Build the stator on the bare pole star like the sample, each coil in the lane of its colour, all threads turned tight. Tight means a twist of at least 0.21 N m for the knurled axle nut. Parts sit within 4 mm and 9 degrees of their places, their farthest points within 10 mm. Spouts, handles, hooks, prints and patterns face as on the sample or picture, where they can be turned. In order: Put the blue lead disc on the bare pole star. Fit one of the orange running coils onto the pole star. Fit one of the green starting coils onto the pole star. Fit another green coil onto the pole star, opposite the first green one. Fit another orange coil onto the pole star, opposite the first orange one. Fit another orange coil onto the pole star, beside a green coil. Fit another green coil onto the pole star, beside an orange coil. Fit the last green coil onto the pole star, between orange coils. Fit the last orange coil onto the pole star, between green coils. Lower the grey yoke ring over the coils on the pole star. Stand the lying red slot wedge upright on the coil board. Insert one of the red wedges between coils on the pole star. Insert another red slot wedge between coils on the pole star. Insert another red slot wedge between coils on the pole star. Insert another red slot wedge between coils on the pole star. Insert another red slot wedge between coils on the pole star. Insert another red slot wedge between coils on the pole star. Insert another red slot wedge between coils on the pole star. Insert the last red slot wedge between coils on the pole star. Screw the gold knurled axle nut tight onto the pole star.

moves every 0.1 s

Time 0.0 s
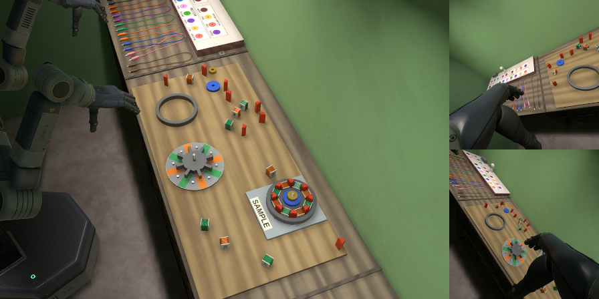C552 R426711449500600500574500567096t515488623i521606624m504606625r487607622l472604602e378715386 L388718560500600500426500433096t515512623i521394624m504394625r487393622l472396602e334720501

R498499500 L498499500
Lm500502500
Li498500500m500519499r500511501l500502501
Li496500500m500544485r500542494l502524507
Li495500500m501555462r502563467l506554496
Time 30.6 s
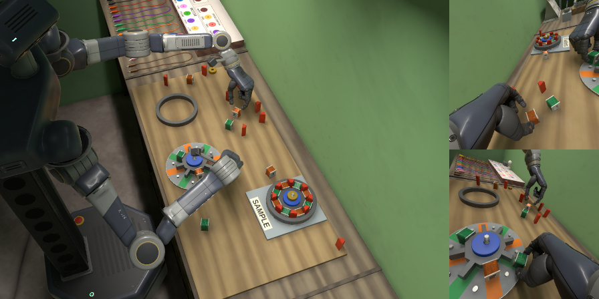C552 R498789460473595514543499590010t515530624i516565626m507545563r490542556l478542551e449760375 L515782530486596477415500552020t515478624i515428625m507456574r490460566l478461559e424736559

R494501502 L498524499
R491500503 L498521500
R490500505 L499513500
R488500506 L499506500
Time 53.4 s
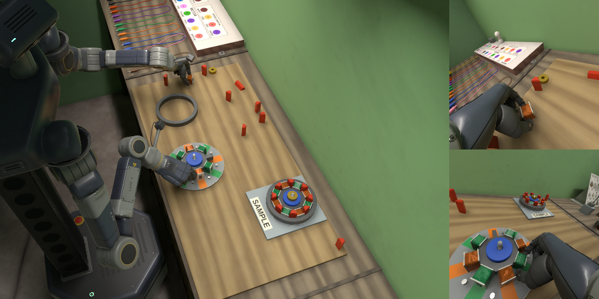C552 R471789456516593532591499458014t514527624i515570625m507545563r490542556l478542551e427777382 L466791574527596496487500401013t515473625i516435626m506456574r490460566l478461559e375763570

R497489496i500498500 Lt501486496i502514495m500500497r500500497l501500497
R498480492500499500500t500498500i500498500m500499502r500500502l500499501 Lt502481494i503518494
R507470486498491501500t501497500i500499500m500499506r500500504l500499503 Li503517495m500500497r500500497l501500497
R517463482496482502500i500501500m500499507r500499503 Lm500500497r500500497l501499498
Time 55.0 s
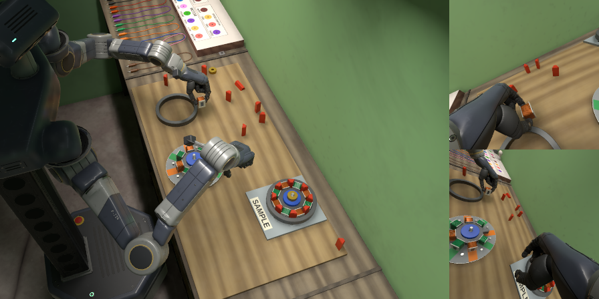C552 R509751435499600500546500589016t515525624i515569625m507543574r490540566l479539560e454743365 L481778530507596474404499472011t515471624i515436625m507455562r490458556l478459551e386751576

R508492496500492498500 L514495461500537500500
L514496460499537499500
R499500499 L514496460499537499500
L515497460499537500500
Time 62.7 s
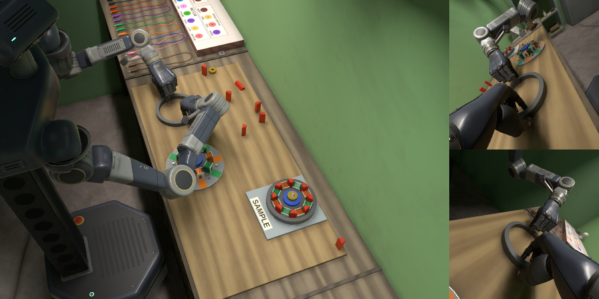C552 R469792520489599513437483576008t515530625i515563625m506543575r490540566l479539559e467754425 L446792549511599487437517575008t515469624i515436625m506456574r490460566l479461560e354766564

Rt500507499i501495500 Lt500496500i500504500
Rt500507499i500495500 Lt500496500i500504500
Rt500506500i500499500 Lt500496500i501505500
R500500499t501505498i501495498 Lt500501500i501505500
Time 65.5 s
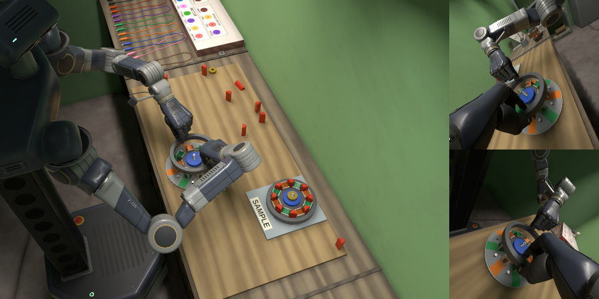C552 R490777456488598514434482573000t515536624i516558625m507545563r490543556l478542551e462753384 L465777483511599488434516573000t516464624i516442625m506455562r490457556l478458551e397760565

R500507495 L500506495e501504496
Le500501499
hold
hold
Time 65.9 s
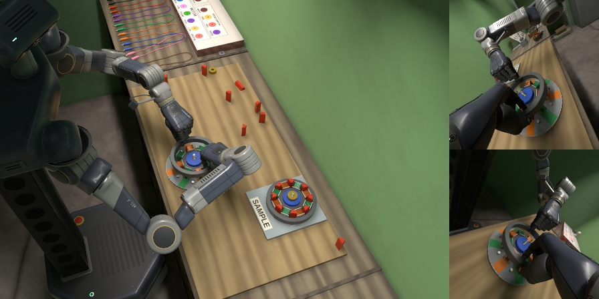C552 R490779455488598513434482573000t515536624i516558625m507545563r490543556l478542551e461754384 L465778483511599488434517573000t516464624i516442625m506455562r490457556l478458551e397761564

hold
hold
hold
R498498501 L498499501
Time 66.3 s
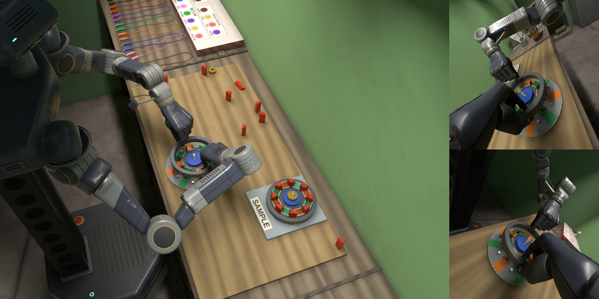C552 R490779455488598513434482573000t515536624i516558625m507545563r490543556l478542551e461753384 L465778483511599488434517573000t516464624i516442625m506455562r490457556l478458551e397761564

hold
hold
hold
R498499501499500500500 L498500500498500500500
R498500501498500500500 L498502500
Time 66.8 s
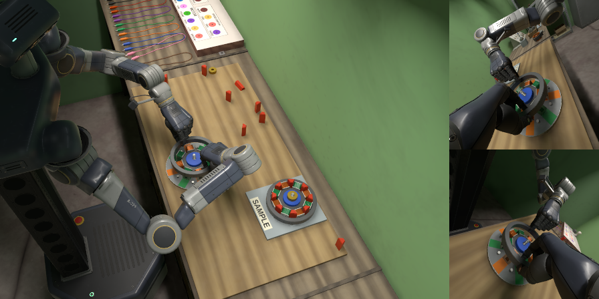C552 R490779455488598513434483573000t515536624i516558625m507545563r490543556l478542551e461753384 L465779483511598487434517573001t516464624i516442625m506455562r490457556l478458551e396762564

R498503501 L498504501498500500500
R498505501 L499506500
R498506500 L499507500
R498507500 L499506500
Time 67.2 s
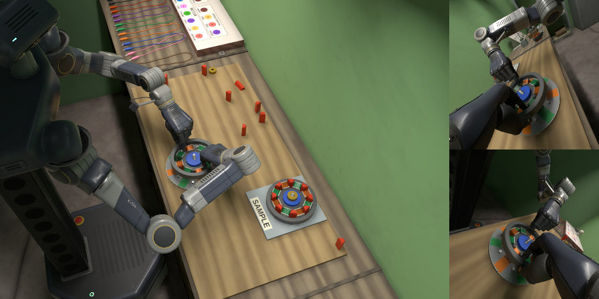C552 R490782455488599511434484573000t515536624i516558625m507545563r490543556l478542551e460754385 L465782483511598485433518572001t516464624i516442625m506455562r490457556l478458551e393764563

R498507500 L499506500
R499506500 L499506500501500499500
R499508500 L499508499
R498510500 L499510499
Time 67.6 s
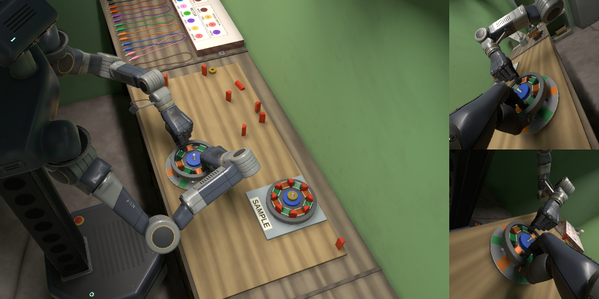C552 R490784455489599512434483573000t515536624i516558625m507545563r490543556l478542551e460755385 L465784483512598486434519572000t515464624i516442625m506455562r490457556l478458551e392765563

R498512500 L499512499500500500500
R498513500500499500500 L499513499
R498513500 L499513499501500500500e497503500
R498512500500500500500 L499512499
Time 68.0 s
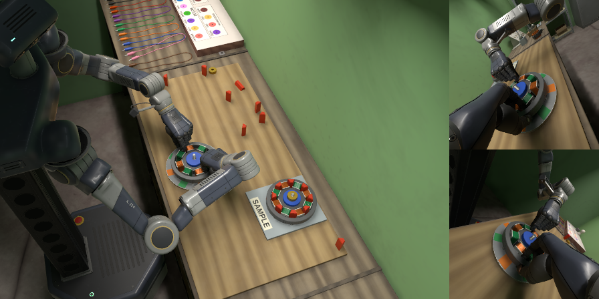C552 R490788455489599512434483573000t515536624i516558625m507545563r490543556l478542551e459757385 L465788483513598486433519572000t515464624i516442625m506455562r490457556l478458551e390766562

R498509500 L499509499
hold
R498505500 L500504499
R498501500 L500500499
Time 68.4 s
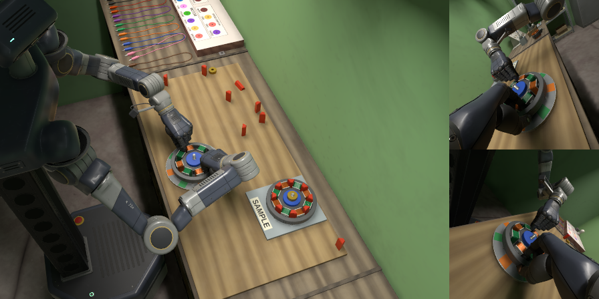C552 R490788455489599513434483573000t515536624i516558625m507545563r490543556l478542551e459757385 L465788483513598486433519572000t515463623i516442625m506455562r490457556l478458551e390766563

R498500500
L499501499
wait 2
R498501500t501513496i502488496
Rt500501500i500499500
R498500500t500499500i500501500
R498499500t500498500i500503500
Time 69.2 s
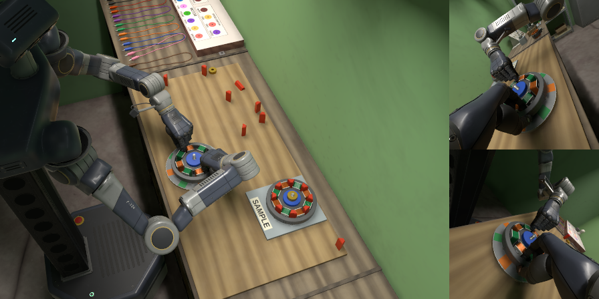C552 R490788455489599512434483573002t514534625i516559626m507545563r490543556l478542551e459757385 L465787483513598486433519572000t516464624i516442625m506455562r490457556l478458551e391766563

R498498500t500497499i499504499
R499496500t500496500i499505500m500500502r500499502l500499501
R499488499t500496499i499506500m500499505r500496504l501498505
R501478497500502500500t500498500i499506500m500499504r500499505l500499503e506489496
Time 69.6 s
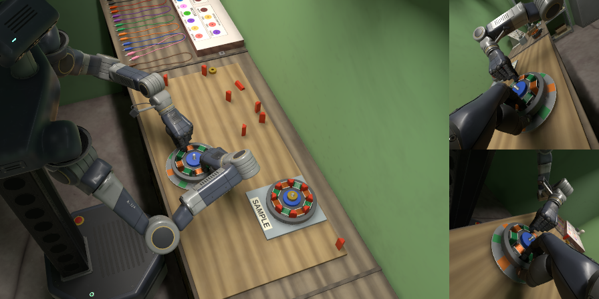C552 R489785456489599512434483573009t514530624i515563625m507544565r490542558l478541553e459756385 L465787483513598486433519572000t516464624i516442625m506455562r490457556l478458551e391766563

R508467490498513499500t501499500i500501500m500499507r500499503l501499505e502487487
R515461483497525498500r500501504l500499504e495489480
R517464480496532498500m499500505e491492478
R518469480495535498500r500501503l500499502e490493479
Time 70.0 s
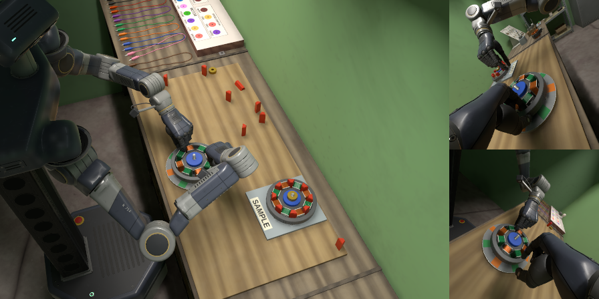C552 R496770449495599511461488591010t515529624i515565625m507543572r490541563l478539558e458752377 L465788483513598486433519572000t515464624i516442625m506455562r490457556l478458551e390766562

R518473481495536498500m500500502r500500502e491493481
R519473481495536499500l501500501e493490482
R519472481495536500500r500499501e497485485
R519472481496534501500r500499501e500481487
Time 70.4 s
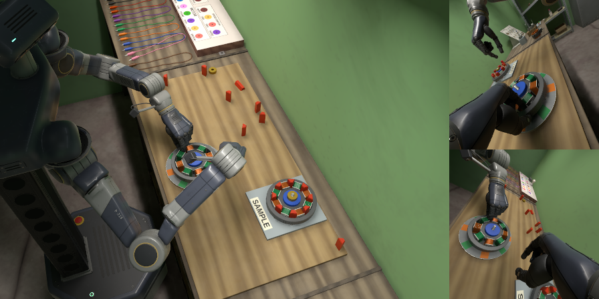C552 R505757441501600504515496599010t515529624i515565625m507543574r490541565l479539559e455747369 L465787483513598486433519572000t515464624i516442625m506455562r490457556l478458551e391766563

R516476483497526501500
R512482488498517501500
R506491494499508500500
R501497498499502500500
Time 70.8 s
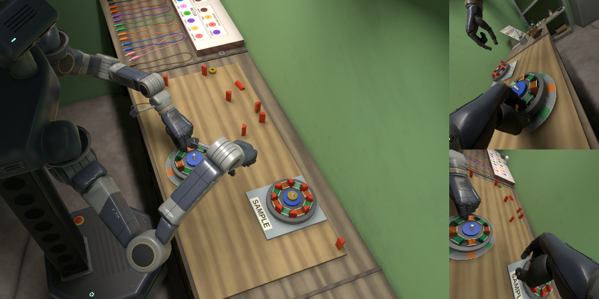C552 R510750435500600501542500591010t515529624i515565625m507543574r490540566l479539559e456741366 L465788483513598486433519572000t516463624i516442625m506455562r490457556l478458551e391766562

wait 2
Lt501482493i503518493
L499500500t500494498i501506498
Lt500501500i500499500
L499499500t500502500i500498500
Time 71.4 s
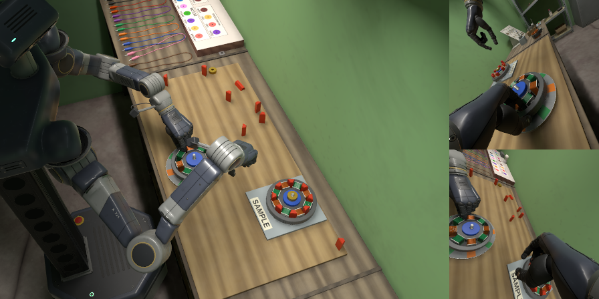C552 R511750435500600500542500591010t515529624i515565625m507543574r490540566l479539559e456741366 L465787483512598486433518572002t515465624i516441625m506455562r490457556l478458551e391766563

L499498500t500503500i499497500
L499496500t500503500i499497500
L499488501i500498500
L501480505500499501500t500502500i500499500m500500502r500501502l500501501
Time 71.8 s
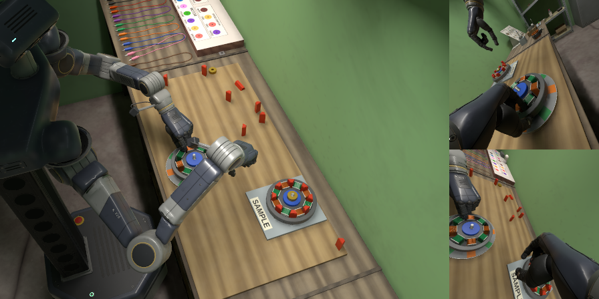C552 R511750435500600500542500591010t515529624i515565625m507543574r490540566l479539559e456741366 L465786483512598486433518572007t515468624i515438625m506455562r490457556l478458551e392765563

L510475519498495503500t500502500i500499500m500503504r500504503l500501503
L520474533496490505500m500501505r500501505
L525479543494485507500m500501508r500501504l501501506
L527487548493482509500r500499505e499488511
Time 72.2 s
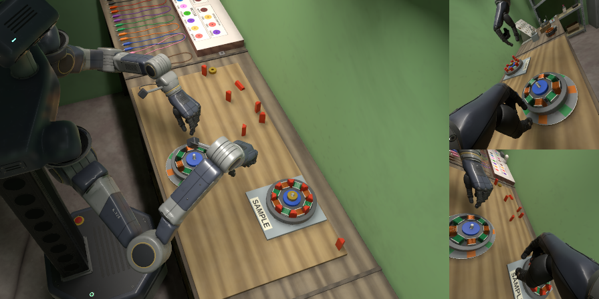C552 R511750435500600500542500591010t515529624i515565625m507543574r490540566l479539559e456741366 L473775496507598482422517561009t515470624i515436625m506457568r490459560l478460555e394760567

L528492550492480509500m500499504r500501505l500500503
L528494551490478508500m500500502l500500502
L528496550489477508500m500500502r500500502
L528499550488476507500r500500501
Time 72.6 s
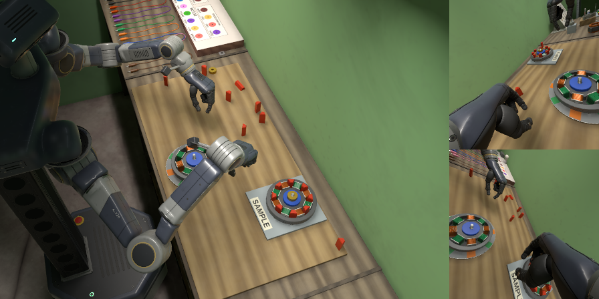C552 R510750435500600500542500591010t515529624i515565625m507543574r490540566l479539559e456741366 L485772518502595469405512530009t515470624i515436625m506457573r490460565l478460559e393757569

L527502551487476506500m500500502l501501501e499498502
L526504551486476505500e500498502
L526505550486476503500e501501499
L526507549486476501500e503502497
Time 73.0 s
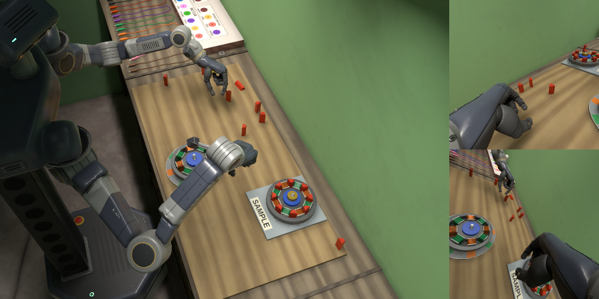C552 R510750435500600500542500591010t515529624i515565625m507543574r490540566l479539559e456741366 L496773537508588452400506496009t515470624i515436625m507457574r490460566l479461560e393757570

L526510548487477500500
L525513548488479499500
L525515547489481498500
L523516543491483498500
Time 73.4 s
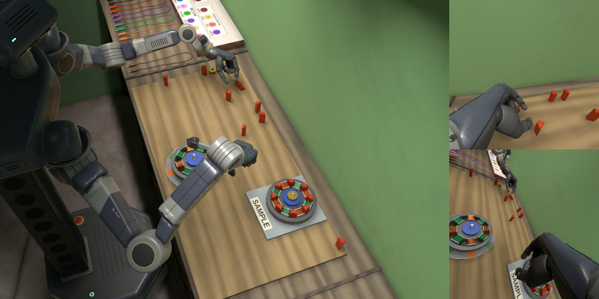C552 R510750435500600500542500591010t515529624i515565625m507543574r490540566l479539559e456741366 L510778561528575440409501459009t515470624i515436625m507457575r490460566l479461560e396757568

L518513532494488498500
L512508521497493499500
L505503510499497499500
hold
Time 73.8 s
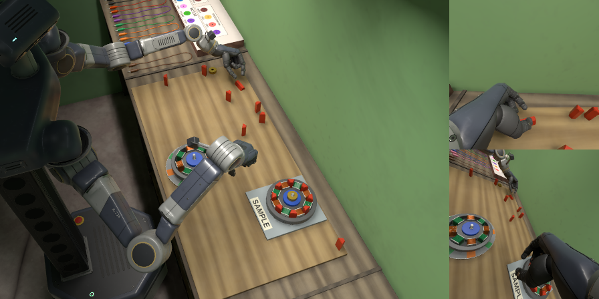C552 R511750435500600500542500591010t515529624i515565625m507543574r490540566l479539559e456741366 L517782572536570439414499448009t515470624i515436625m507457575r490460566l479461560e401756566

L499500499
hold
L499500499t500505500i500495500
L499504499t500507500i500493500
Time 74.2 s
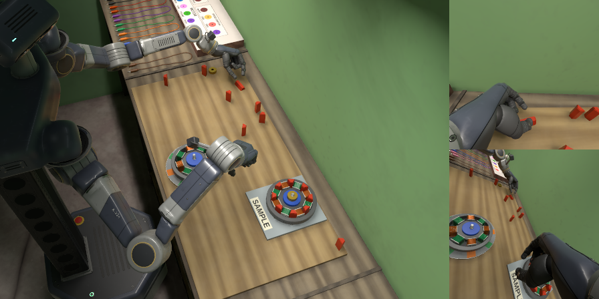C552 R510750435500600500542500591010t515529624i515565625m507543574r490540566l479539559e456741366 L517783572537570439414500448012t515472624i515434625m507457575r490460566l479461560e401756566

L500510499501501500500
L500517499
L500521499e503503496
L499518499
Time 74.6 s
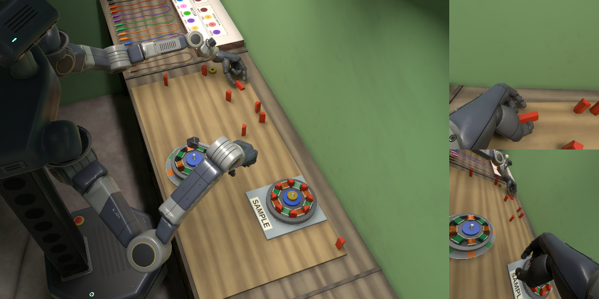C552 R511750435500600500542500591010t515529624i515565625m507543574r490540566l479539559e456741366 L517791572536571439414500449019t515477624i515429625m507457575r490460566l479461560e402758565

L499512500t500501501
L499505500
hold
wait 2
L499501499t499494500i499504500
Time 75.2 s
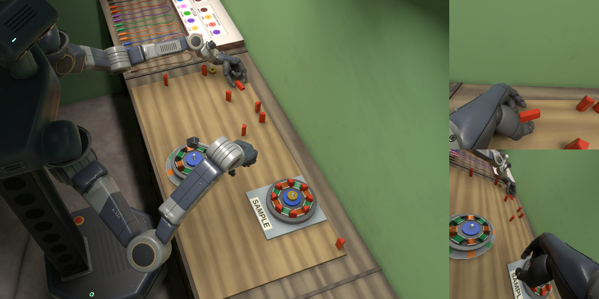C552 R510750435500600500542500591010t515529624i515565625m507543574r490540566l479539559e456741366 L517793572536571439414500449019t516477625i515429625m507457575r490460566l479461560e402758564

L499502499
Li500505500
Lt499493499i500505500
Lt499494499i500506500
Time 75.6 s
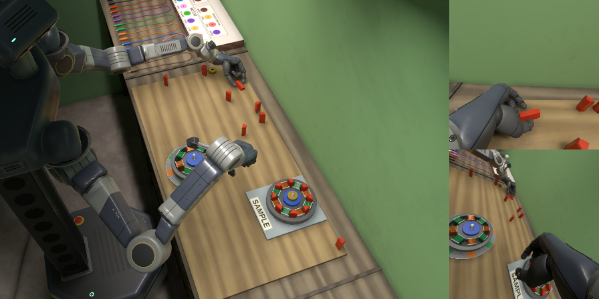C552 R510750435500600500542500591010t515529624i515565625m507543574r490540566l479539559e456741366 L517793572536571439414500449013t516472625i515433626m507457575r490460566l479461560e402758564

Li501506500
Lt499496500i500507500
Lt500497500i501508499
Lt500497500i501508499
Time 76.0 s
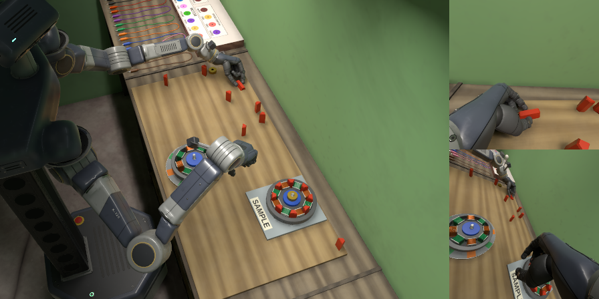C552 R510750435500600500542500591010t515529624i515565625m507543574r490540566l479539559e456741366 L517793572536571440414501449005t516467624i515438626m507457575r490460566l479461560e402758564

Lt499500500i501506499
Lt500495499i501507498m500500499l500500499
L499501498t500490497i502511496m500500497r500500497l500500498
L499498498t500486496i502514495l501500497
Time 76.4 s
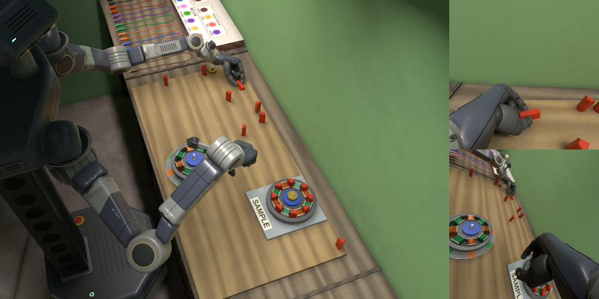C552 R510750435500600500542500591010t515529624i515565625m507543574r490540566l479539559e456741366 L517793572536571439414500449003t516467624i516441626m507457573r490460564l479461558e402758564

L499493499501501501500m500500497r500500497
L497484500505500502500t500488496i501511496m500500497r500500497l501499497
L495477499509500505500t501493498i501508498m500500497r500500497
L494480498515500509500i501507498m500500497r500500497l500500498
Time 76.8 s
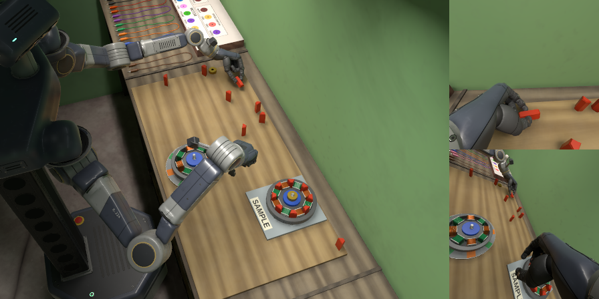C552 R510750435500600500542500591010t515529624i515565625m507543574r490540566l479539559e456741366 L516786572531579447414500449003t515466624i516441626m507456569r490460561l479460555e401756566

L494487498520500512500t501492498i501508498m500500497r500499497l500500498
L495492497522500513500t501490497i501510497m500500497l500500498e509476510
L495494497523500513500t501489496i501511496m500500497r500499498l500499498e512475508
L494495497523500513500t501488496i502512496m500500497r500499498
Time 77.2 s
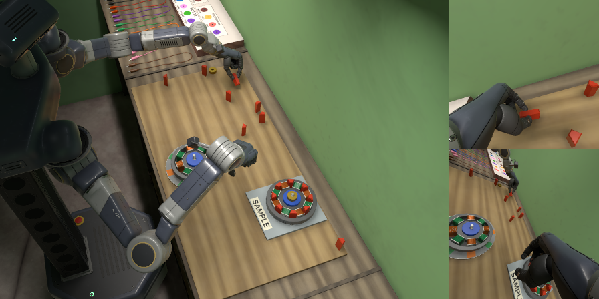C552 R511750435500600500542500591010t515529624i515565625m507543574r490540566l479539559e456741366 L513784572513597478414500449003t515466624i516441626m507456566r490459558l479460553e404746571

L494495497522500513500t501487495i502514495l500499499
L495496497522501513500t502487496m500499498r499499499l500499499
L495498497522500513500t502488496i502512496r499499499
L494498497523500513500t501492498i501508498l500499499
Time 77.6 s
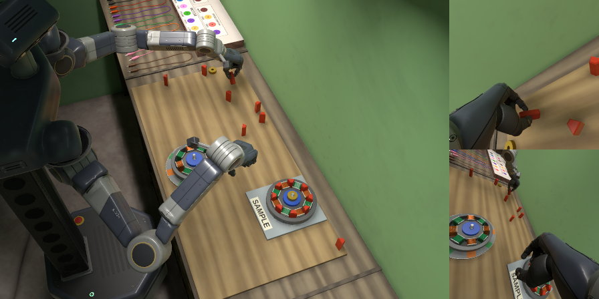C552 R510750435500600500542500591010t515529624i515565625m507543574r490540566l479539559e456741366 L510783572496600507414500449003t516466624i516441626m507455563r490458557l478459552e412738570

L494499497523500513500t501494498i501506498r500499500e523483488
L494500497522500513500m500500501r500500501l500500501
L493500498522500513500i501507498m500500502
L492501498522500513500i501506498r500500501
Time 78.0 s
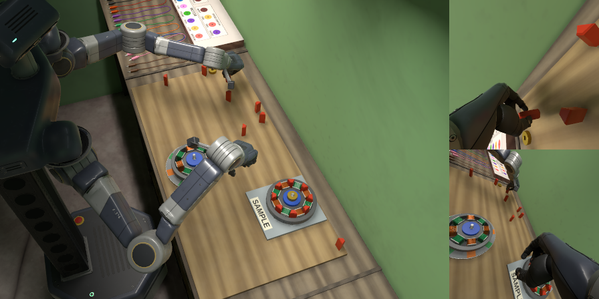C552 R511750435500600500542500591010t515529624i515565625m507543574r490540566l479539559e456741366 L507783572474586544414500449004t516467624i516440626m507455565r490458557l478458552e421733564

L492502498521500513500r500500501l501501501
L493502499516500509500t500494499
L494503499510500506500m500501501
L496503500505500503500
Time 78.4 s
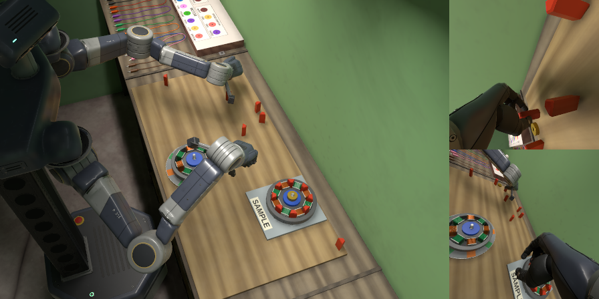C552 R511750435500600500542500591010t515529624i515565625m507543574r490540566l479539559e456741366 L504783572464571561414500449004t516467624i516441626m507456566r490458558l479459553e427732557

hold
hold
hold
L499501500499500500500
L499503500498500499500
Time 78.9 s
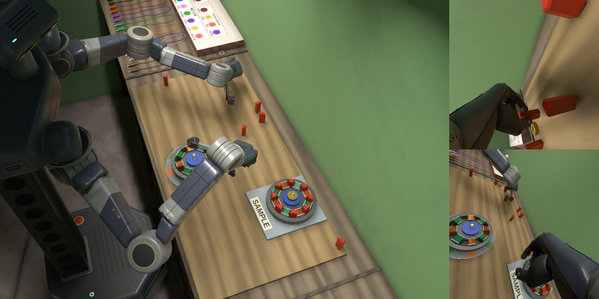C552 R511750435500600500542500591010t515529624i515565625m507543574r490540566l479539559e456741366 L504784572464571561414500449004t516467624i516441626m507456566r490458558l479459553e427733557

L499505501498500498500
L499506501498500498500
L498506501498500499500
L498504501
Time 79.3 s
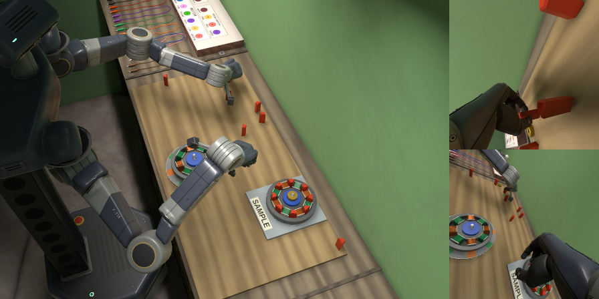C552 R511750435500600500542500591010t515529624i515565625m507543574r490540566l479539559e456741366 L504787573465573559414500449004t516467624i516441626m507456566r490458558l479459553e427734557

L499502500
Le502497498
hold
Lt502493498
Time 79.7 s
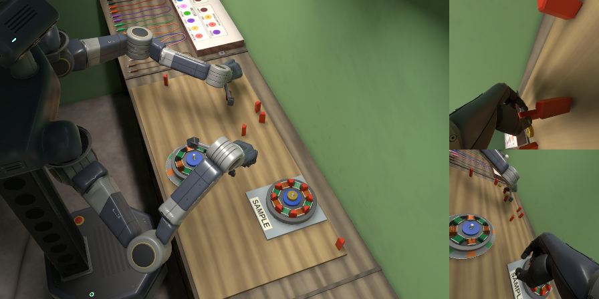C552 R511750435500600500542500591010t515529624i515565625m507543574r490540566l479539559e456741366 L504787572466573559414500449004t515467624i516441626m507456566r490458558l479459553e427733557

R499500502500501500500t500498500i500501500 Lt501495499i500504499
R500503510500505500500 Lt500498500i500501500
R501505518500508500500i500501500 L499499501t500501500i500499500
R500503514500506499500 Lt500502500i500498500
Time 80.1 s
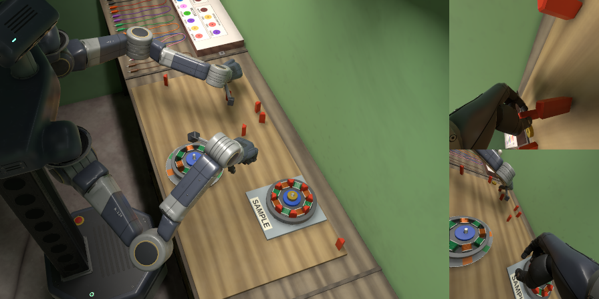C552 R511751439500600500549500587012t515527624i515566625m507543574r490540566l479539559e457741368 L504787572465573559414500449005t515468625i516439626m507456566r490458558l479459553e427733557

R499501505 Lt500503500i500497500
Lt500504500i499496500
R499501503500502500500 Lt500509500i499491500m500501503r500500502l500501502
R502508523500513500500 L498497500t500507500m500502504l500501504
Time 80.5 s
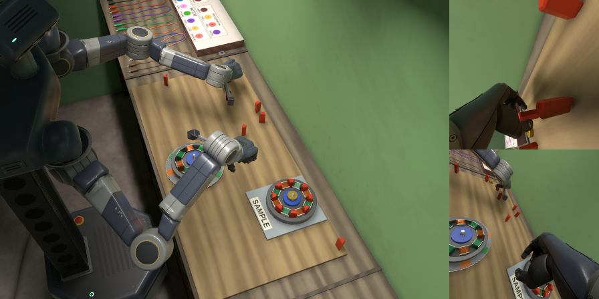C552 R512752441500600500554500584012t515527624i515566625m507543574r490540566l479539559e457742368 L504787572465573559414500449015t515474625i515433626m507457568r490458559l478460554e427733557

R506515545500524500500 L498495501m500502504r500503504
R507518556500528500500 L498489502m500500502r500502504l500500503
R506519557500529500500e527496539 L496481503498499499500m499500502
R506519556500530499500e527494546 L486476510491495494500m499500502r500500502l501500502
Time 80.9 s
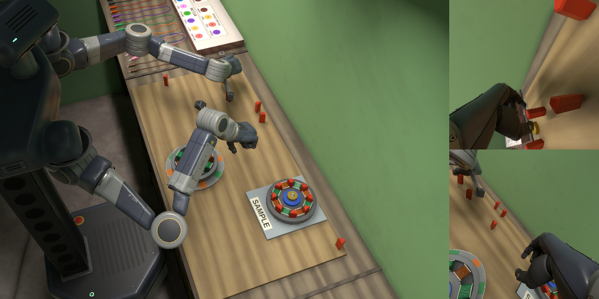C552 R515761465499600500584501554012t515527624i515566625m507543574r490540566l479539559e466742381 L503781573466575556415500448019t515477625i515429626m506458571r490460564l478460558e426731559

R507518556500530499500e525495556 L475477517484491489500m500500502r500500502
R506518557500529499500e521496564 L470484521479488485500m500499502
R506519557500529499500e515496569 L470493521476486482500r500499502l500500501
R507520556500530499500e508494573 L471497520476485481500
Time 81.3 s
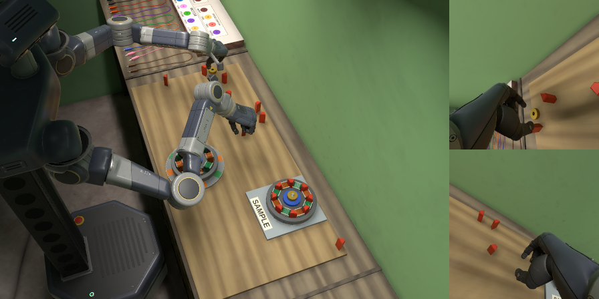C552 R518770490499600500599501513012t515527624i515566625m507543574r490540566l479539559e475740408 L491776581480595522426500432019t515477625i515429626m506458573r490460566l479461559e409733574

R506519552500528499500e501491574 L472497519478486481500m500499501r500500501
R504514539500522499500e496491559 L476497515484489484500m500499501
R503508525500515500500 L482497510491493489500
R502503511500507500500 L490498504496497495500
